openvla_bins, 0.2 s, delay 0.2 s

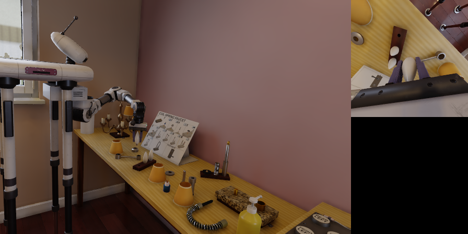R -255 154 1535, -8 98 19, -100 -9 0, 33. Base. Camera 637, 9 -98 -19

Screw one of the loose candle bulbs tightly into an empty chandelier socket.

112 116 160 130 105 125 68 128 128 128
